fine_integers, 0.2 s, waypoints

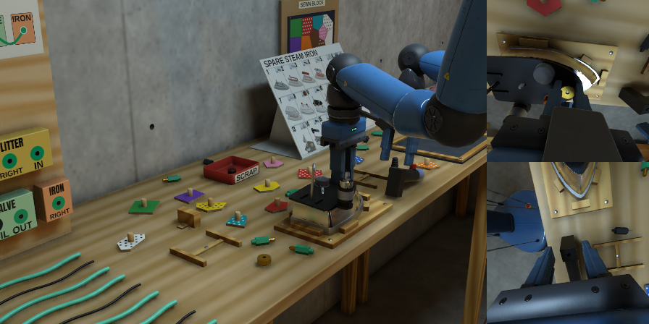R 465 -77 95, -5 26 -96, 98 17 0, 48. L 476 96 92, 0 0 -100, 9 -100 0, 23. Base. Camera -308 1007 536, 73 -60 -33, -64 -77 -2
46461,-7656,9506,-18803,-22394,-2503,4825,47635,9600,9160,31363,1455,-72,2264,0,0,0

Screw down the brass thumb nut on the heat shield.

46492,-7638,9493,-18804,-22393,-2498,4825,47651,9596,9130,30823,-6039,-73,1693,-9,-6,-1
